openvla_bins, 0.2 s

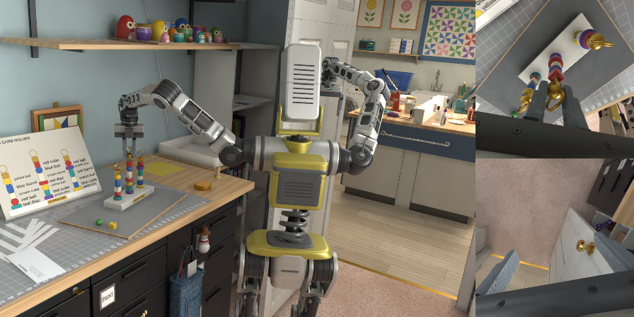R 384 -204 1913, -7 96 29, -100 -7 -1, 110. L -437 -19 1745, -7 96 28, 97 0 23, 22. Base. Camera 719, 7 -96 -29

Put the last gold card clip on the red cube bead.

128 128 128 128 128 128 255 127 131 133 130 100 119 0 128 128 128
